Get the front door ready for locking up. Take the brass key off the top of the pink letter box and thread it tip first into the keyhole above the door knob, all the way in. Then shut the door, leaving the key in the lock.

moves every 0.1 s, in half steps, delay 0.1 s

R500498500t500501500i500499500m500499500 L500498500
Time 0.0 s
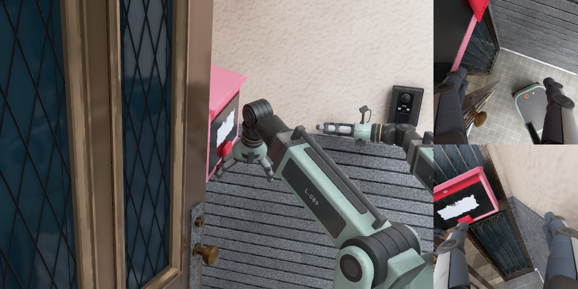C521 R593641654407507535535532588126t500425646i512574647m488574647e653639608 L526655585494590543600505505126t500575645i512426647m488426647e544610540

R492492494502498496500t500512500i500488500m500488500 L506488489499496499500
R479482486506494489500 L517472474494492497500
R464466476512486481500t500510499i500490499m500490499 L529450452492482494500
R451454469517480474500t500507499i500497499m500497499 L534432434488474492500
R442448463519474470500i500496500m500496500 L528420421488464492500
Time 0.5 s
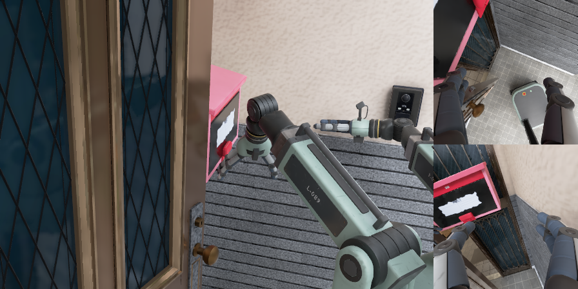C521 R589638652406512531533526591106t500438646i512561647m488561647e651635608 L529650580493591540599503511126t500575645i512426647m488426647e546607538

R438444461517472468500t500499501i500496501m500496501 L511418414492458494500
R438444464517470468500t500509502i500487501m500487501 L492420410496456496500
R439444466519468470500t500500501i500498500m500498500 L468426408499456499500
R441446464519468470500t500513500i500491500m500491500 L450434405500458500500
R442446466519468470500t500498498i500505499m500505499 L434444403503462500500
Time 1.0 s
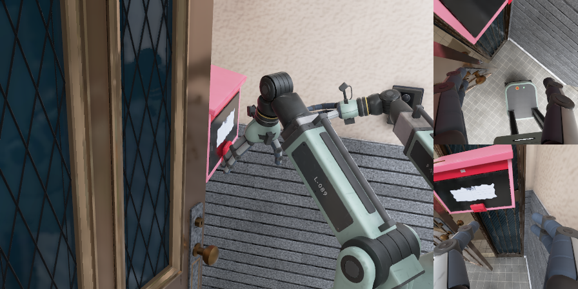C521 R577628644406530514517508598092t500444647i512553647m488553647e642618612 L529634562485593533592500539126t500575645i512426647m488426647e550594528

R442446466517468471500 L426456403504466502500
R441446464517468471500t500494499 L421466401506472503500
R442446463519468470500 L420474397505478506500
R441446462519468470500 L423480394505482506500
R440446460521468470500 L425486390504488504500
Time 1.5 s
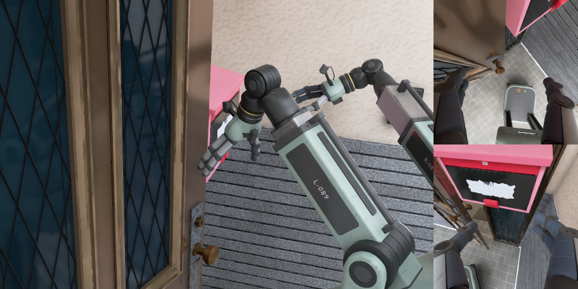C521 R565617636413549498495493600097t500442645i512557646m488557646e628600616 L513626541477592533582500558126t500575645i512426647m488426647e543588513

R436448459521470470500 L429490389504490504500
R433448456524472470500 L434496385504494504500
R430448453526472472500 L439500382504498507500
R427450450527474473500 L442502380504500507500
R422452447531476475500 L447504378504504507500
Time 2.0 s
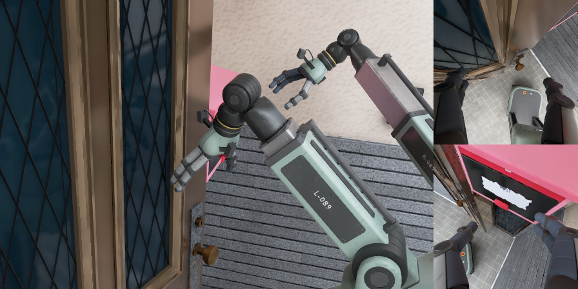C521 R552607627427568491471481594098t500442645i512557646m488557646e610581614 L499625517472589535579500562126t500575645i512426647m488426647e534587494

R416456443534478478500 L456506389503506506500
R414460440538480479500 L465508408503506503500
R411464437539482484500 L478506437503504503500
R410470436542484487500
R411476435543484491500
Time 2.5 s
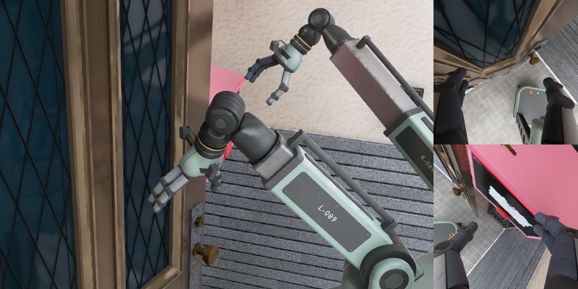C521 R534599615439579500454464581098t500442645i512557646m488557646e588566602 L491626498471587539581501559126t500575645i512426647m488426647e528589476

R414482432544486492500
R419486431545488497500
R423490430545488499500
R428494430545488502500
R433500429545488505500
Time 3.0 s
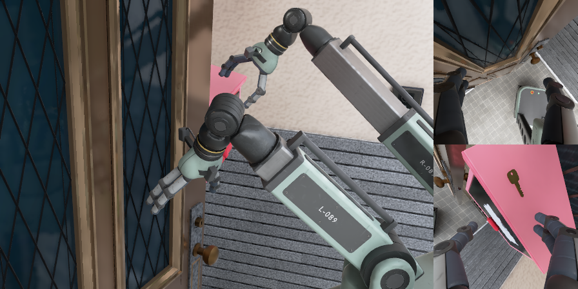C521 R517596601442579520445443561098t500442645i512557646m488557646e571563581 L491626497470587539581501559126t500575645i512426647m488426647e528589474

R444504435541488506500
R456506445534490507500
R472504463524494505500
hold
hold
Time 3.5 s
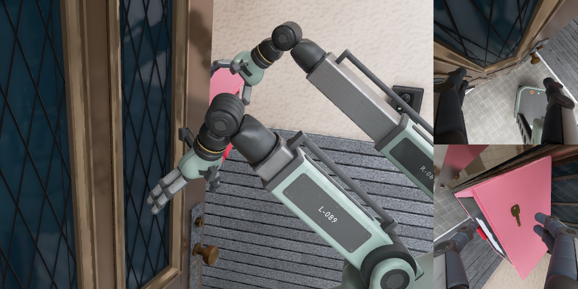C521 R506597590437570535444428541098t500442645i512557646m488557646e564569562 L491626497470587539581501559126t500575645i512426647m488426647e528589475

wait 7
R503498503 L503496503
hold
hold
hold
R500502503
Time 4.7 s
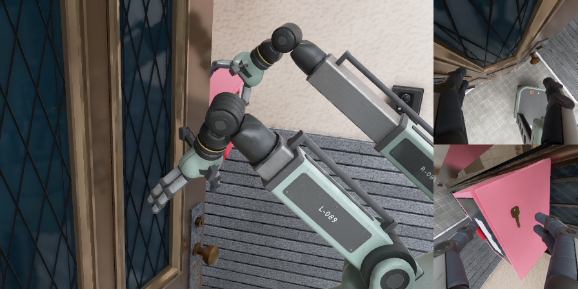C521 R506597589437569536444428540098t500442645i512557646m488557646e564569560 L491626497470587539581501559126t500575645i512426647m488426647e528589475

R490518504500498500500
R478536506500496500500
R473548506
R476548506500496500500
R483540505
